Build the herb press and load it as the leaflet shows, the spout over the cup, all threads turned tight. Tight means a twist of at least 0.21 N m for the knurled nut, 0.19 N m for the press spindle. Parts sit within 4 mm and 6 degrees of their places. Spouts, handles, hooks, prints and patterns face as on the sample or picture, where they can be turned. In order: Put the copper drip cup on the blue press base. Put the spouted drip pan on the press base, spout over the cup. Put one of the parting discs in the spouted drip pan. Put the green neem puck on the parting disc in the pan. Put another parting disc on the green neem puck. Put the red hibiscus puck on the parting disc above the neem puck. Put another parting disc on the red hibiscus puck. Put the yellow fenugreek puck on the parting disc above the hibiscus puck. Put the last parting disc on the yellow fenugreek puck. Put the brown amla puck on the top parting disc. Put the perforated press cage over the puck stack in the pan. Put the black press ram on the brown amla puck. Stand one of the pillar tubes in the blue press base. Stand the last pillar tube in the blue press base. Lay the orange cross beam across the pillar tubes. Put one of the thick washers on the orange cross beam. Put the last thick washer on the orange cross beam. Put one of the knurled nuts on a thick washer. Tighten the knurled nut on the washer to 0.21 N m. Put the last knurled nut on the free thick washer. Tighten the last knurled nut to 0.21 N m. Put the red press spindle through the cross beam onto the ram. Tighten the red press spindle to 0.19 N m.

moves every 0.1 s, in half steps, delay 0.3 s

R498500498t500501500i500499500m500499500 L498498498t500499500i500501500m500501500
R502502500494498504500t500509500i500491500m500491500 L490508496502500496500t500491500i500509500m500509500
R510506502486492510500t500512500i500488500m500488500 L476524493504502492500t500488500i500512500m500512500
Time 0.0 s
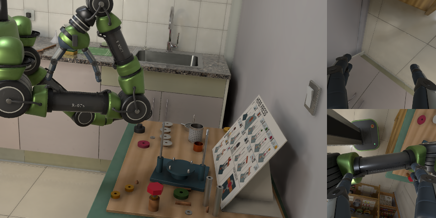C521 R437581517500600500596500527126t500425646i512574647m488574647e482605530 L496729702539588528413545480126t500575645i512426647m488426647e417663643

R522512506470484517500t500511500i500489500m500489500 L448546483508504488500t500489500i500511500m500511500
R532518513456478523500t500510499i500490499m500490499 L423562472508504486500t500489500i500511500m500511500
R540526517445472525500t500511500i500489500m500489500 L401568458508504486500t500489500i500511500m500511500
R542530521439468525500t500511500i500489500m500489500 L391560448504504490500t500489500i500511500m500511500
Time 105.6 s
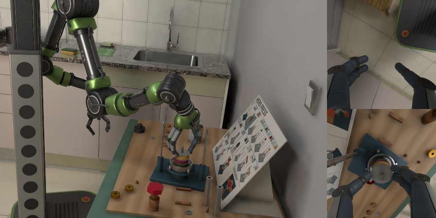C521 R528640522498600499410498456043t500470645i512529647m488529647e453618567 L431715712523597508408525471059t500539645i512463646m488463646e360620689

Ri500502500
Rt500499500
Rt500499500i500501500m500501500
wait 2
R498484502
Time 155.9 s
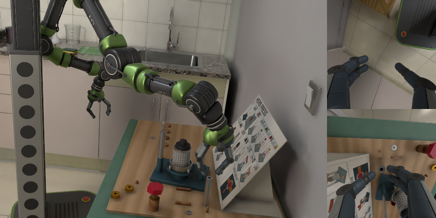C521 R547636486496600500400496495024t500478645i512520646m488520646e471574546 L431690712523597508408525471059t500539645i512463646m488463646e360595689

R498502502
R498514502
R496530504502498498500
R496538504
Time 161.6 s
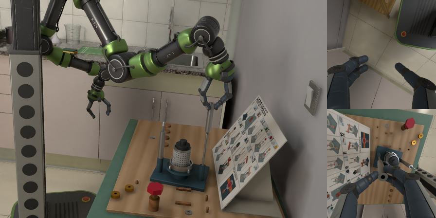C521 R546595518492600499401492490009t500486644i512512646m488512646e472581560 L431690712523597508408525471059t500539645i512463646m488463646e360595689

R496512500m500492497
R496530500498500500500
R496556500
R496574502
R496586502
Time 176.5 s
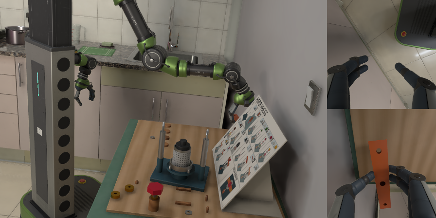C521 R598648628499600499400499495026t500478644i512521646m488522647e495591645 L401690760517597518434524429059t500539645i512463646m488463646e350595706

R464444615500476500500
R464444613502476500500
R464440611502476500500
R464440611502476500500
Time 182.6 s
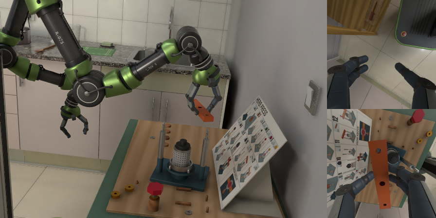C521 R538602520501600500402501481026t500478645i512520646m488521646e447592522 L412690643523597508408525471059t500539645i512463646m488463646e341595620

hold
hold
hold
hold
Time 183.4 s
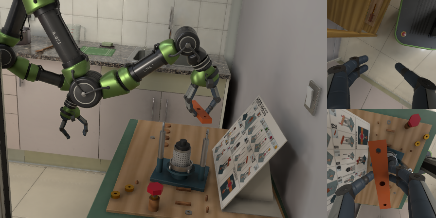C521 R538602520501600500402500482026t500478645i512520646m488521646e447592522 L412690643523597508408525471059t500539645i512463646m488463646e341595621

R492510500500458502500
R488514500500444502500
R488516500500434504500
R488516502500430502500
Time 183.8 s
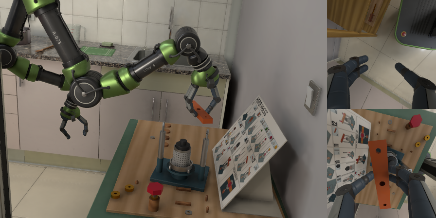C521 R538603521500600499403500476026t500478645i512520646m488521646e447592522 L412690643523597508407524471059t500539645i512463646m488463646e341595621

R488512504500428502500
R486512504500430502500
R486510504498430502500
R486512504498434502500
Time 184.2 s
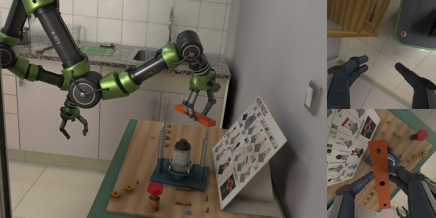C521 R536606521499600498421498438026t500478645i512520646m488521646e448591520 L412690643523597508407525471059t500539645i512463646m488463646e341595621

R488512504498440502500
R488512502500450502500
R490508502500462502500
R494506502500474502500
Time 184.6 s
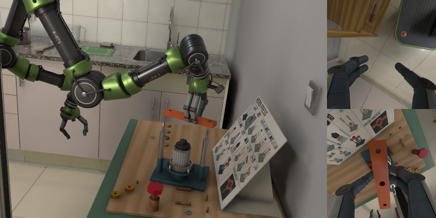C521 R534609521499600497453497412026t500478645i512520646m488521646e450590518 L412690643523597508407525471059t500539645i512463646m488463646e341595621

R496502502
R496500502500494500500
hold
hold
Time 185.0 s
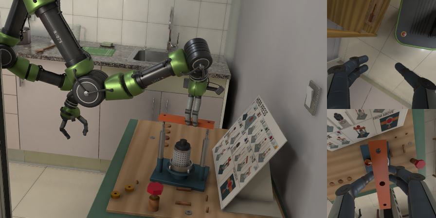C521 R533611521499600496474496403026t500478645i512520646m488521646e451589518 L412690643523597508407525471059t500539645i512463646m488463646e341595621

R498496500
hold
hold
hold
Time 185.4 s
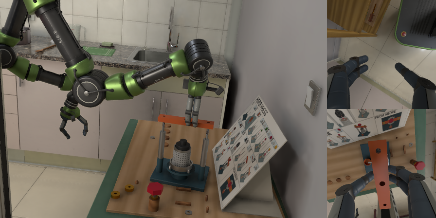C521 R533611521499600496476496403026t500478645i512520646m488521646e451589518 L412690643523597508407525471059t500539645i512463646m488463646e341595621

R496496498
hold
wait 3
R498500500500500504500
R498502498502500506500
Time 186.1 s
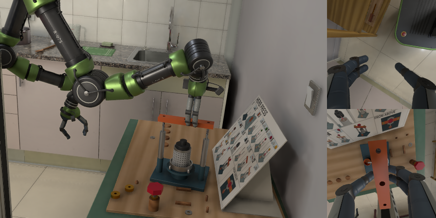C521 R533611521499600496475496403026t500478645i512520646m488521646e451589518 L412690643523597508407525471059t500539645i512463646m488463646e341595621

R498504498
R498508498
R498510500
R498510500
R498510502
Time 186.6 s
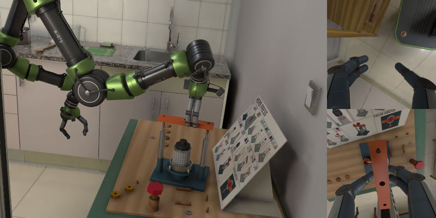C521 R533612521497600497476496403026t500478645i512520646m488521646e452589518 L412690643523597508407525471059t500539645i512463646m488463646e341595621

R496510502
R496510502
R496510500
R498510500
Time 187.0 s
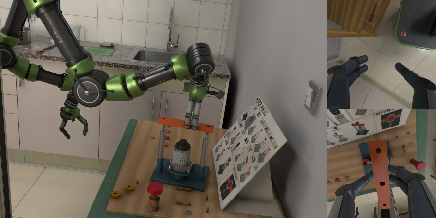C521 R533614521497600497476496403026t500478645i512520646m488521646e451589518 L412690643523597508408525471059t500539645i512463646m488463646e341595621

R498510500
R498510502
R498510502
R498510502
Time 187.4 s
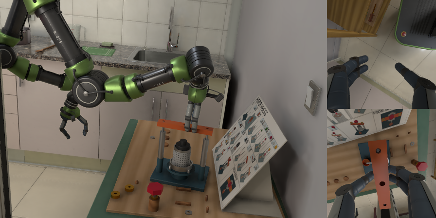C521 R533616521496600497476496403026t500478645i512520646m488521646e450590518 L412690643523597508407525471059t500539645i512463646m488463646e341595621

R498510500
R498510500
R496510500
R496510500
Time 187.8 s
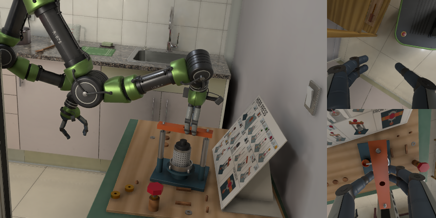C521 R533619521497600497476496403026t500478645i512520646m488521646e450590518 L412690643523597508407525471059t500539645i512463646m488463646e341595621

R496508502
R498504502
hold
hold
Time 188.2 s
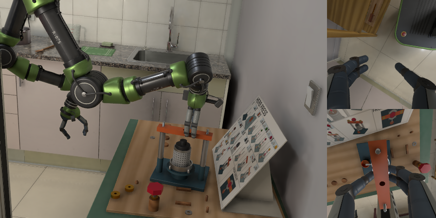C521 R533621521496600497476496403026t500478645i512520646m488521646e449590518 L412690643523597508407525471059t500539645i512463646m488463646e341595621

R498500500t500514496i500487496m500487495
Rt500505499i500496499m500495499
Rt500499500i500501500m500501500
Rt500498500i500502500m500502500
Rt500497500i500503500m500503500
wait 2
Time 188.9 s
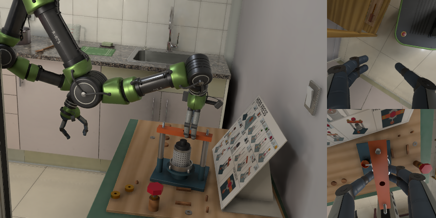C521 R533621521497600497476496403030t500476645i512522647m488523646e449590518 L412690643523597508408525471059t500539645i512463646m488463646e341595621

Ri500502500m500502500
Ri500502500
Rt500499500
Rm500501500
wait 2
R498486500
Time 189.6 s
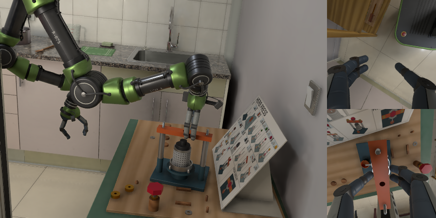C521 R533622521496600497476496403036t500473645i512526647m488526646e449590518 L412690643523597508407525471059t500539645i512463646m488463646e341595621

R498472500
R498462500
R498464502
R496476502
hold
R498496500
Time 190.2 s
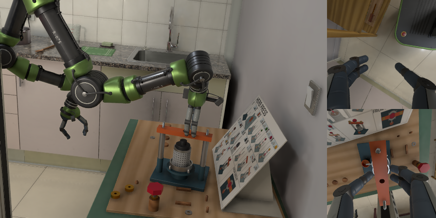C521 R533617521496600497476496403036t500473645i512526647m488526647e450590518 L412690643523597508407525471059t500539645i512463646m488463646e341595621

hold
hold
Rt500497501i500503501m500503501
Rt500486504i500514503m500514503
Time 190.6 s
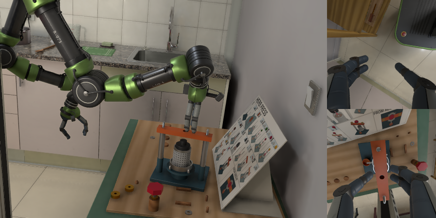C521 R533615521496600497476496403036t500473645i512526647m488526647e451589518 L412690643523597508407525471059t500539645i512463646m488463646e341595621

Rt500471504i500530503m500526503
Rt500462501i500541500m500539501
Rt500466497i500531498m500536497
Rt500478496i500521496
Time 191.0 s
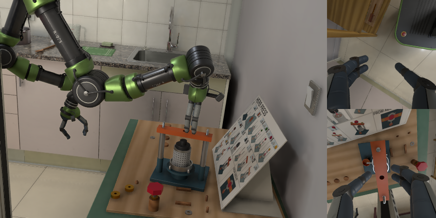C521 R533615521496600497476496403062t500460649i512539650m488538649e451589518 L412690643523597508407525471059t500539645i512463646m488463646e341595621

hold
hold
hold
R510494494500502500500t500508500i500492500m500492500
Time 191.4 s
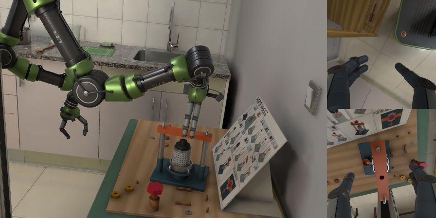C521 R533615521496600497476496403126t500426646i512572647m488573647e451589518 L412690643523597508407525471059t500539645i512463646m488463646e341595621

R526492487t500512500i500488500m500488500
R553502471500506500500i500489500m500489500
R573520456500510498500t500509499i500490499m500490499
R579540436500514498500t500510499i500490499m500489499
R570554423500516496500t500510500i500489500m500489500
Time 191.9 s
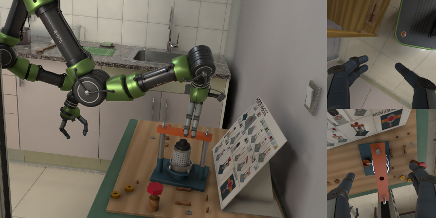C521 R536615519496600497475496403113t500434646i512564647m488564647e455587517 L412690643523597508408525471059t500539645i512463646m488463646e341595621

R542566413500516496500t500511500i500488500m500488500
R512572406500518496500t500512499i500488496m500487496
R480576406500518496500t500511495i500488492m500488492
R458576409500518496500t500512490i500487485m500487485
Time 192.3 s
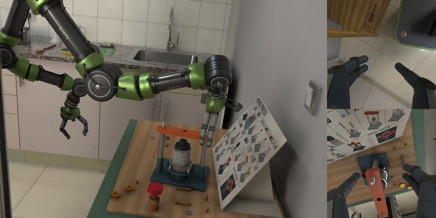C521 R549622509496600498467497406089t500445646i512552647m488552646e463580511 L412690643523597508407524471059t500539645i512463646m488463646e341595621

R444578417500516496500t500513485i500488487m500489487
R438576423500516498500t500512488i500489492m500489492
R435578429500514498500t500511493i500490497m500489497
R437576437500514498500t500510498i500488500m500488500
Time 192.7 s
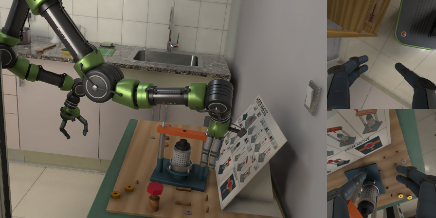C521 R547636492498600499457498410057t500460639i512534636m488534636e458583505 L412690643523597508408525471059t500539645i512463646m488463646e341595621

R447572447498512498500t500512500i500495500m500495500
R459564459t500505500i500495500m500495500
R473552473498506500500t500505500i500497500m500497500
R484538486t500503498i500496499m500496499
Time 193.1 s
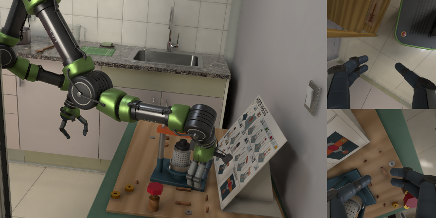C521 R536650479499600500449499414030t500474630i512522631m488522631e450587502 L412690643523597508407525471059t500539645i512463646m488463646e341595621

R492522494t500503500i500498500m500498500
R496508498t500505498i500497499m500497499
R498500500500500498500t500500501i500499500m500499500
Rt500499500
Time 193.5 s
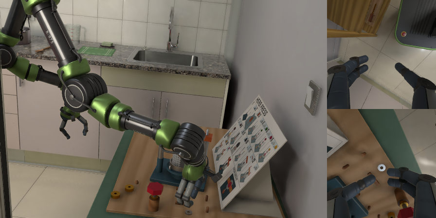C521 R532659475499600499446499416020t500481629i512518631m488518630e448587501 L412690643523597508407525471059t500539645i512463646m488463646e341595621

Ri500501500m500501500
R498500502
R500514504
R500528504
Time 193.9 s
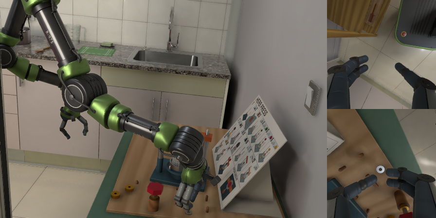C521 R532660474500600499446499416018t500482629i512517630m488517630e448587501 L412690643523597508407525471059t500539645i512463646m488463646e341595621

R500538504
R498538502
R498526500
hold
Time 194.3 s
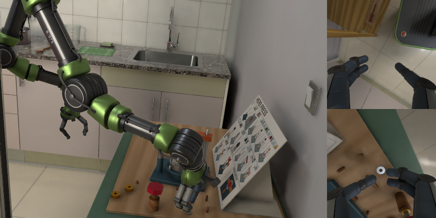C521 R532663475500600499446499416019t500481629i512517630m488517630e449587500 L412690643523597508407525471059t500539645i512463646m488463646e341595621

hold
hold
hold
R498500502
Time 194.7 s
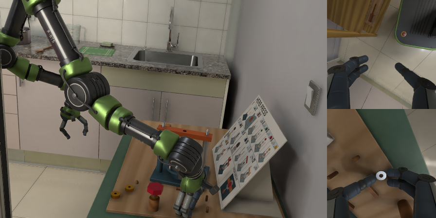C521 R532667474500600499446499416019t500481629i512517630m488517630e450586500 L412690643523597508407525471059t500539645i512463646m488463646e341595621

hold
R498502502
R498502502t500504500i500496500m500496500
Ri500495500m500495500
hold
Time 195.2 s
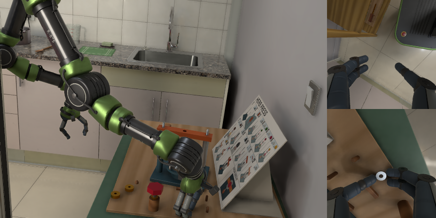C521 R532668475500600499446499416019t500482629i512517630m488517630e450586500 L412690643523597508407525471059t500539645i512463646m488463646e341595621

Rt500504500i500495500m500495500
Rt500504500i500495500m500495500
Rt500499500i500499500m500500499
Rt500501499i500499498m500499498
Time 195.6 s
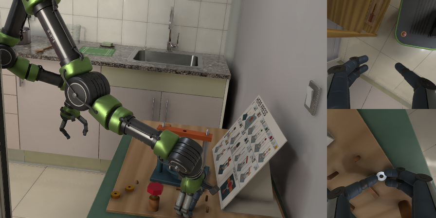C521 R533668475500600499446499416011t500485629i512513631m488513630e451586500 L412690643523597508408525471059t500539645i512463646m488463646e341595621

Ri500498498
Rt500502500m500498500
Rt500502500m500498500
hold
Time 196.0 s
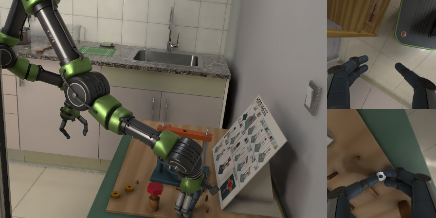C521 R532668475500600499446499416010t500486628i512512630m488512630e451586500 L412690643523597508407525471059t500539645i512463646m488463646e341595621

hold
R496480502m500498499
R494460506
R486430522
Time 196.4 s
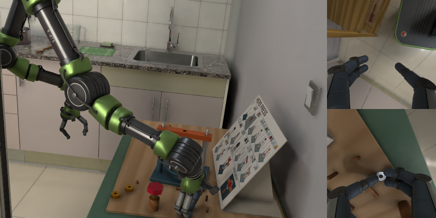C521 R532668475500600499446499416009t500486628i512512631m488512630e450586500 L412690643523597508408525471059t500539645i512463646m488463646e341595621

R477410540i500499500
R465398561
R460394573500502500500
R456398581t500503499i500498499m500498499
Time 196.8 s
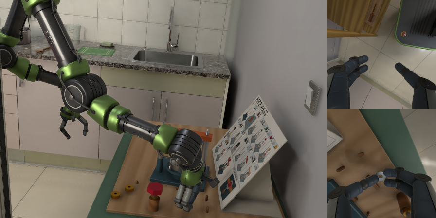C521 R531658478500600499446499416009t500486629i512512631m488512630e445590503 L412690643523597508407524471059t500539645i512463646m488463646e341595621

R456402585
R456406589502502502500
R456410593i500497499
R456412595
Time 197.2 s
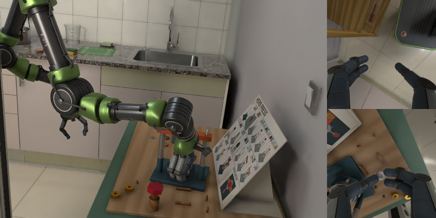C521 R524640491500600499445499416009t500486629i512513631m488512630e436596511 L412690643523597508408525471059t500539645i512463646m488463646e341595621

R456416597
R460422597
R462430595502502500500
R470444585
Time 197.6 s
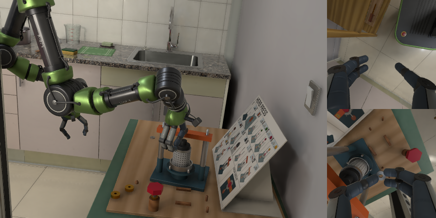C521 R516625507500600499445499417009t500486629i512512631m488512630e429598517 L412690643523597508407524471059t500539645i512463646m488463646e341595621

R476462574
R485484552
R489502534i500498499
R494508516
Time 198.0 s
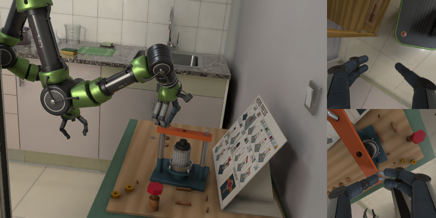C521 R511615522500600499444499417009t500486629i512512631m488512630e426599521 L412690643523597508407525471059t500539645i512463646m488463646e341595621

hold
hold
hold
hold
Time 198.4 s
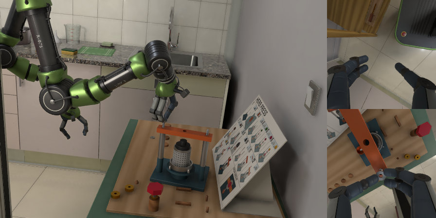C521 R510615527500600500444499417009t500486629i512513631m488512630e424600522 L412690643523597508407525471059t500539645i512463646m488463646e341595621

R498498502500500496500
R496498502500500490500
R496500502502500486500
R496500500502500486500
R496504500
R498508500
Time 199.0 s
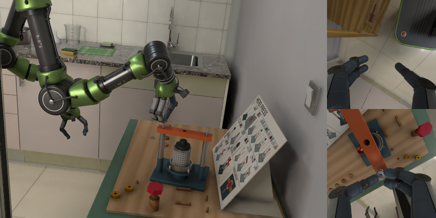C521 R510615527502600500444501417009t500486629i512513631m488512630e423600522 L412690643523597508407524471059t500539645i512463646m488463646e341595621

R498512500500500498500
R498512500
R498512500
R498512500
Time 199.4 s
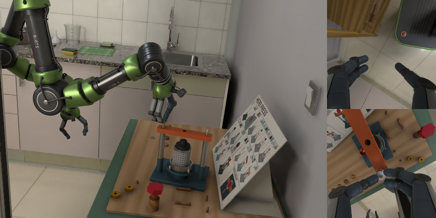C521 R510616527508600501444505417009t500486629i512513631m488512630e419601523 L412690643523597508408525471059t500539645i512463646m488463646e341595621

R498512500
R498510500
R498510500
R498510500
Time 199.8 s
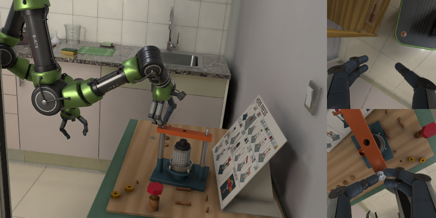C521 R510619527508600501444505417009t500486629i512513631m488512630e418601523 L412690643523597508407525471059t500539645i512463646m488463646e341595621

hold
hold
R498500500
hold
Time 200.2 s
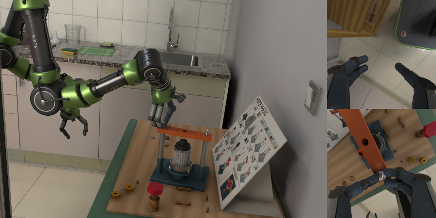C521 R510621527508600501444505417009t500486629i512513631m488512630e417601523 L412690643523597508407525471059t500539645i512463646m488463646e341595621

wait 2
Rt500502499i500499500
Rt500501500m500499500
Rt500499500i500501500m500501500
Rt500498500i500502500m500502500
Rt500496500i500504500m500504500
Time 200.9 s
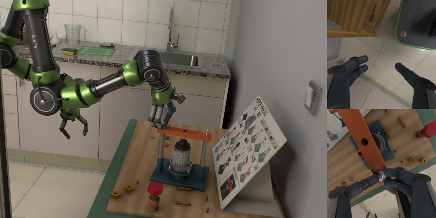C521 R510621527508600501444505417009t500486629i512513631m488512630e417601523 L412690643523597508407525471059t500539645i512463646m488463646e341595621

Rt500496500i500505500m500506500
Ri500504499
hold
hold
